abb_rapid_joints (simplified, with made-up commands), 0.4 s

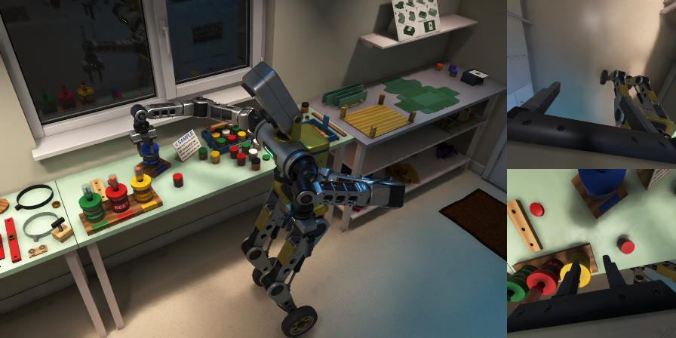R joints 86 55 -74 63 -97 100 -89, 521 -440 217, 0 1 -100, -100 -10 0, 42. L joints 52 121 -29 126 -59 99 -162, 221 413 335, 0 0 -100, 0 -100 0, 110. Torso joints 412. Base. Camera 739 1123 1307, -35 -70 -62, -90 44 1
T_ROB_R: MoveAbsJ [86.0,55.0,-74.2,62.8,-97.5,99.8,-88.8], v10, fine, tool0;
T_ROB_R: g_MoveTo 41.7;
T_ROB_L: MoveAbsJ [51.9,120.9,-29.4,126.2,-59.2,99.0,-162.2], v10, fine, tool0;
T_ROB_L: g_MoveTo 110.0;
Set_torso [411.8];
Set_base [0.0,0.0,0.0];

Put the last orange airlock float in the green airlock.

T_ROB_R: MoveAbsJ [86.0,55.5,-74.1,63.4,-97.4,99.8,-88.7], v200, fine, tool0;
T_ROB_L: MoveAbsJ [52.3,121.2,-29.6,126.4,-59.0,99.0,-162.3], v50, fine, tool0;
Set_base [-39.5,1.4,-4.0];
